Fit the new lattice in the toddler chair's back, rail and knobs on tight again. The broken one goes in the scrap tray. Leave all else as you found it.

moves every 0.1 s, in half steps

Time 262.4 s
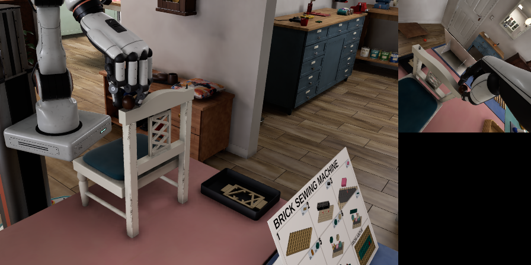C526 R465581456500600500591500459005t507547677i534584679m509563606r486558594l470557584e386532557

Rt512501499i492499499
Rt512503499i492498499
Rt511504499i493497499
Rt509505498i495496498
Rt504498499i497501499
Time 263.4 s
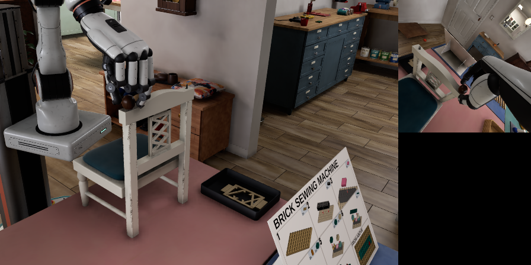C526 R465581456500600500591500459017t512539677i532592679m509563606r486558594l470557584e386532557

Rt484510500i515491500
Rt493509500i507491500
Rt501508499i499492499
Rt506508499i495492498
Rt506505500i495495499
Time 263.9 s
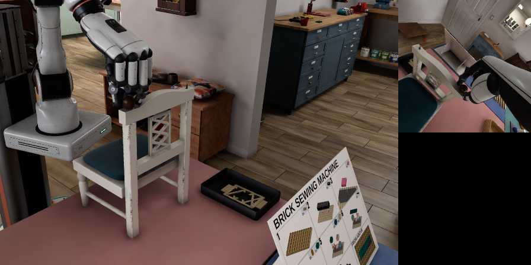C526 R465581456500600500591500459000t503550676i539580678m509563606r486558594l470557584e386532557

Rt506503500
Rt507502500i496498499
Rt509501500i495499499
Rt510501499i493500498
Rt511502499i492499499
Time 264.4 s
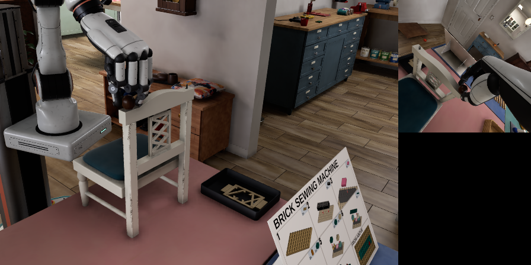C526 R465581456500600500591500459006t507546677i534584679m509563606r486558594l470557584e386532557

Rt512502499i492498499
Rt511504499i493497499
Rt509505498i494496498
Rt505499499i496501499
Rt502497500i498503500
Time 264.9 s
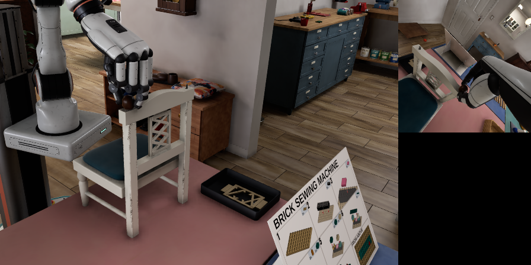C526 R465581457500600500591500459013t521542676i522590679m509563606r486558594l470557584e386532557

Rt500495500i499505500
Rt497496500i503503500
Rt490499500i510500500
Rt484505500i516495500
Rt482509500i516491500
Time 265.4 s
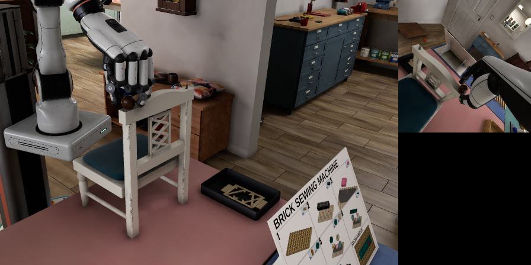C526 R465581456500600500591500459016t511539677i533591679m509563606r486558594l470557584e386532557

Rt489510500i510491500
Rt498509500i502492499
Rt504508500i496492499
Rt506507499i495493498
Rt506504500i496497499
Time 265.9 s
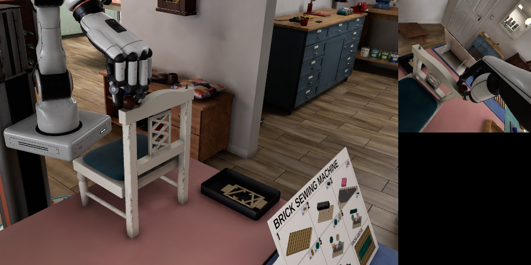C526 R465581456500600500591500459000t503550677i539579678m509563606r486558594l470557584e386532557

Rt507503500i497498499
Rt508501500i496500499
Rt510501499i494500499
Rt511501499i492500499
Rt512502499i492499499
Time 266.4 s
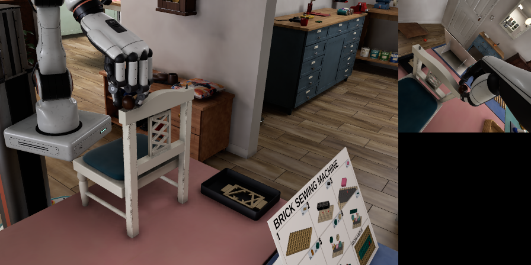C526 R465581456500600500591500459008t510545677i531586679m509563606r486558594l470557584e386532557

Rt512503499i492498499
Rt510504498i493496498
Rt508505498i495495498
Rt503498500i497502500
Rt501495500i499505500
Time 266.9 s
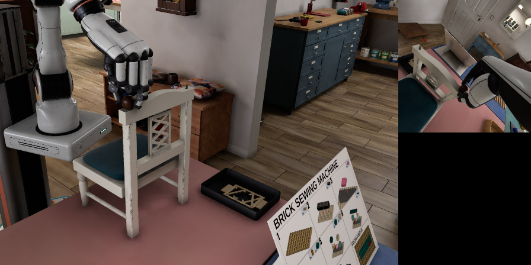C526 R465581457500600500591500459013t521542677i522590679m509563606r486558594l470557584e386532557

Rt499495500i501505500
Rt493498500i507502500
Rt486503500i514497500
Rt482508500i517492500
Rt486510500i513490500
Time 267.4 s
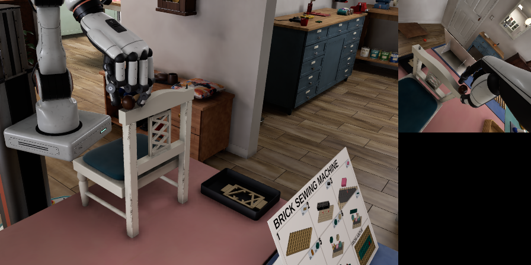C526 R465581456500600500591500459011t504543677i539588679m509563606r486558594l470557584e386532557

Rt494509499i505492499
Rt502508500i498492499
Rt506507500i495493499
Rt507505500
Rt506503500i497497499
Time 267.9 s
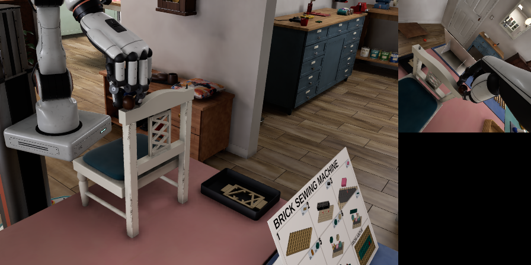C526 R465581456500600500591500459000t503550677i539580679m509563606r486558594l470557584e386532557

Rt507502500i497498499
Rt508502499i496499498
Rt509502499i495499498
Rt509502499i494499498
Rt510502499i494498499
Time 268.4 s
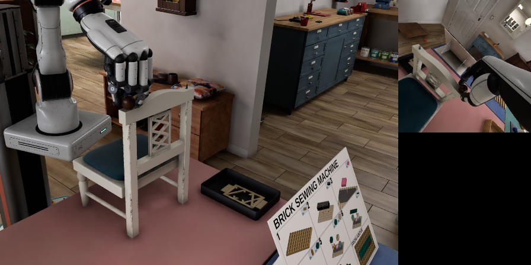C526 R465581456500600500591500459007t509546677i533585678m509563606r486558594l470557584e386533557

Rt509503499i494498499
R499498501t508504499i495497499
Rt503499500i498502500
Rt500496500i500504500
Rt499495500i501505500
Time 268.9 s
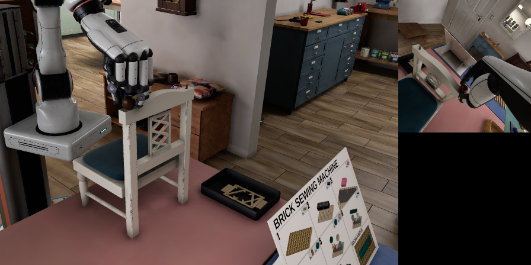C526 R465581456500600500591500459014t515541677i528590679m509563606r486558594l470557584e386532557

Rt496497500i504503500
Rt491502500i508499500
Rt488506500i511494500
Rt488509500i510492500
Rt494508500i505492500
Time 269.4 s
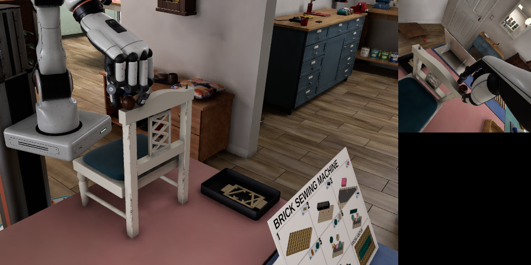C526 R465581456500600500591500459007t500545677i541586679m509563606r486558594l470557584e386532557

Rt501508499i500493499
Rt506508499i496492498
Rt506507499i495493498
Rt506504500i497497499
Rt506503500
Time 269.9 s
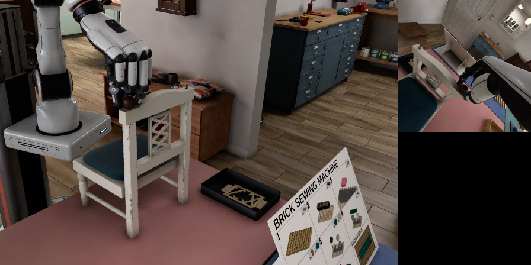C526 R465581456500600500591500459000t502551676i539580678m509563606r486558594l470557584e386532557

Ri498498499
Rt506503500
Ri497498499
Rt506503500
hold
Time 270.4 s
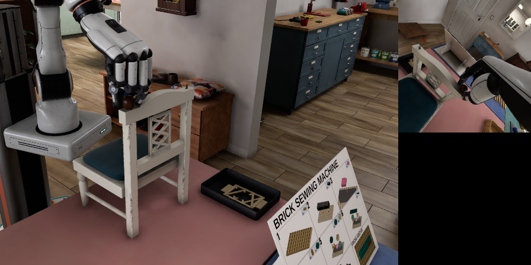C526 R465581456500600500591500459002t505549677i537582678m509563606r486558594l470557584e386532557

Ri498497499
hold
Rt502503499i499498499
Rt499499500i502502500
Rt497497500i504504500
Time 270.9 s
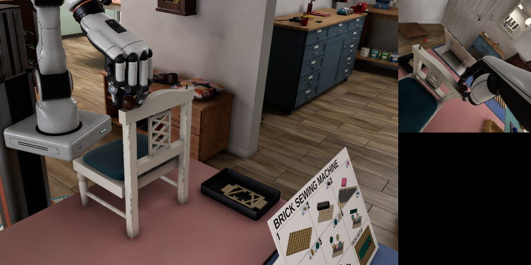C526 R465581456500600500591500459004t505547676i537583678m509563606r486558594l470557584e386532557

Rt499496500i501506500
Rt506494500i495507501
Rt513493500i488507501
Rt516494500i486505500
Rt498501500i501499500
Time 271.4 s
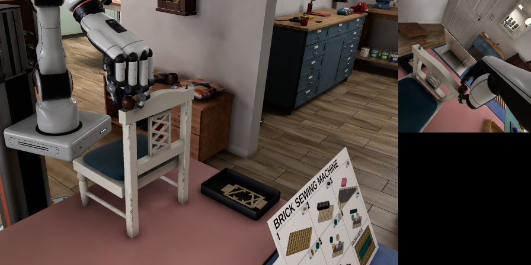C526 R465581456500600500591500459018t518539677i526593679m509563606r486558594l470557584e386532557

Rt501500500i497501499m500499500
Rt505499500i496502499m499499500r499499500l500499500
Ri492503499
Rl500499500
Rt501507500i498496500
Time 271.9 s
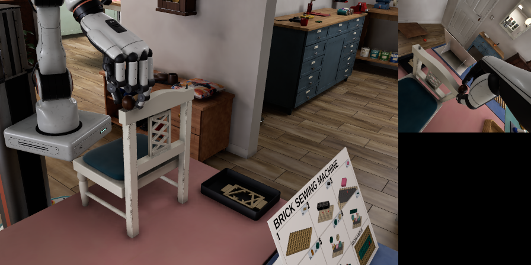C526 R465581456500600500591500459019t521538677i522594678m509562606r486557594l470556585e386532557

Rt500506500
Rt500506500i500495500
Rt500500499i500494500
Rt500504499i500496499m500500499r500500499
Rt500506498i500495498m500500496r500500496l501500496
Rm500500495
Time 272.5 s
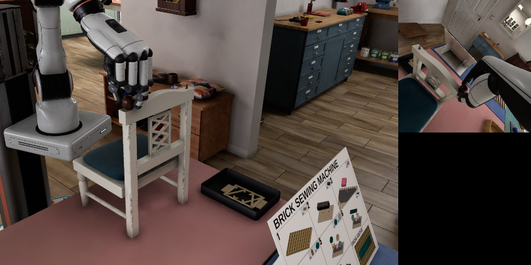C526 R465581456500600500591500459012t521543677i522590678m509562604r486557593l470556584e386533557

Rt501507499i501495499m500500495r500500496
Rm500500496r500500496l501501496
Rt500506499m500500496r500500496
Rm500500496r500501496l500501497
hold
